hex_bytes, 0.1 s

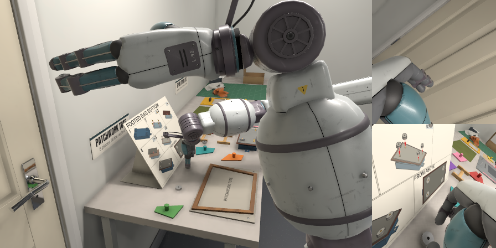R 5 604 1078, 0 100 1, 10 -1 100, 19, tips 24 30 133, 25 86 136, 9 54 93. L -120 48 419, -73 9 68, 66 -19 73, 119, tips 21 14 152, 30 -130 154, 6 -130 154. Base. Camera 636, 0 36 93, 100 1 0

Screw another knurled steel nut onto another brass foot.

7FF809863800800800D61800800800800800800800800800800800800800800800000800800800800800800800800800800800800
